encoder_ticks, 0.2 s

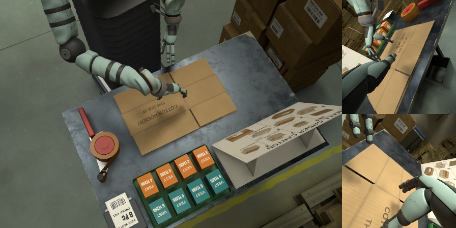R joints 36 19 -31 73 -145 75 121, 501 -65 880, 0 0 -100, 40 92 0, 81, tips 13 -10 103, 18 89 104, 3 90 105. L joints 18 29 -51 123 42 -95 61, 320 54 903, -6 5 -100, -84 54 7, 23, tips 47 -87 63, 22 -118 84, 3 -128 86. Torso joints 365. Base. Camera 948 -412 2092, -29 23 -93, 58 82 2
2459,2261,1694,2884,393,2900,3420,81,13,-10,103,18,89,104,3,90,105,2252,2376,1466,3447,2529,970,2742,23,47,-87,63,22,-118,84,3,-128,86,365,0,0,2048

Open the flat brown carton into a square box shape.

2459,2247,1693,2858,394,2881,3412,81,13,-10,103,18,89,104,3,90,105,2226,2392,1408,3419,2468,1065,2694,23,46,-87,63,23,-120,82,3,-128,86,365,0,0,2048
